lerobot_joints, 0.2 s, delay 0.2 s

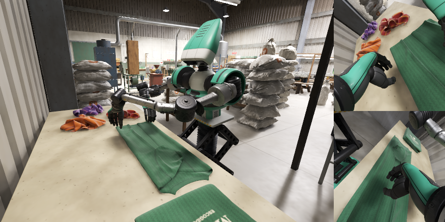R joints 47 58 -40 128 91 -76 -33, 362 -105 914, 0 -1 -100, 0 100 -1, 30, tips 15 24 125, 21 70 125, 4 70 125, -13 70 121, -28 72 109. L joints 80 5 -65 59 88 -73 -44, 561 -101 911, -1 0 -100, 0 100 0, 30, tips 15 -24 124, 21 -69 126, 4 -69 125, -13 -70 121, -28 -72 109. Torso joints 226. Base. Camera 752 805 1268, -46 -84 -29, -88 48 1
{"right_j1.pos": 46.8, "right_j2.pos": 57.9, "right_j3.pos": -40.3, "right_j4.pos": 128.3, "right_j5.pos": 91.5, "right_j6.pos": -76.0, "right_j7.pos": -33.2, "right_grip.pos": 32, "right_thumb_x.pos": 15.0, "right_thumb_y.pos": 24.2, "right_thumb_z.pos": 124.6, "right_index_x.pos": 20.8, "right_index_y.pos": 69.6, "right_index_z.pos": 125.2, "right_middle_x.pos": 3.8, "right_middle_y.pos": 69.7, "right_middle_z.pos": 125.0, "right_ring_x.pos": -12.7, "right_ring_y.pos": 70.0, "right_ring_z.pos": 121.3, "right_little_x.pos": -27.9, "right_little_y.pos": 71.6, "right_little_z.pos": 109.0, "left_j1.pos": 80.4, "left_j2.pos": 5.2, "left_j3.pos": -64.6, "left_j4.pos": 58.6, "left_j5.pos": 87.6, "left_j6.pos": -72.6, "left_j7.pos": -44.5, "left_grip.pos": 31, "left_thumb_x.pos": 14.9, "left_thumb_y.pos": -24.0, "left_thumb_z.pos": 124.4, "left_index_x.pos": 20.9, "left_index_y.pos": -69.1, "left_index_z.pos": 125.6, "left_middle_x.pos": 4.0, "left_middle_y.pos": -69.3, "left_middle_z.pos": 125.4, "left_ring_x.pos": -12.8, "left_ring_y.pos": -69.6, "left_ring_z.pos": 121.2, "left_little_x.pos": -27.6, "left_little_y.pos": -72.0, "left_little_z.pos": 108.9, "t1.pos": 226.1, "forward.pos": 0.0, "left.pos": 0.0, "turn_left.pos": 0.0}

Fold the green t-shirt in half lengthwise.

{"right_j1.pos": 46.7, "right_j2.pos": 57.9, "right_j3.pos": -40.3, "right_j4.pos": 128.4, "right_j5.pos": 91.4, "right_j6.pos": -75.9, "right_j7.pos": -33.1, "right_grip.pos": 32, "right_thumb_x.pos": 15.1, "right_thumb_y.pos": 23.8, "right_thumb_z.pos": 123.9, "right_index_x.pos": 20.8, "right_index_y.pos": 68.9, "right_index_z.pos": 124.9, "right_middle_x.pos": 3.7, "right_middle_y.pos": 69.5, "right_middle_z.pos": 125.1, "right_ring_x.pos": -12.7, "right_ring_y.pos": 69.9, "right_ring_z.pos": 121.3, "right_little_x.pos": -27.9, "right_little_y.pos": 72.0, "right_little_z.pos": 108.9, "left_j1.pos": 80.4, "left_j2.pos": 5.3, "left_j3.pos": -64.6, "left_j4.pos": 58.9, "left_j5.pos": 87.6, "left_j6.pos": -72.6, "left_j7.pos": -44.3, "left_grip.pos": 31, "left_thumb_x.pos": 14.5, "left_thumb_y.pos": -24.7, "left_thumb_z.pos": 124.9, "left_index_x.pos": 20.9, "left_index_y.pos": -68.8, "left_index_z.pos": 125.3, "left_middle_x.pos": 3.7, "left_middle_y.pos": -69.9, "left_middle_z.pos": 125.3, "left_ring_x.pos": -12.9, "left_ring_y.pos": -69.6, "left_ring_z.pos": 121.3, "left_little_x.pos": -27.6, "left_little_y.pos": -72.4, "left_little_z.pos": 108.9, "t1.pos": 226.1, "forward.pos": -21.6, "left.pos": -76.1, "turn_left.pos": 0.1}
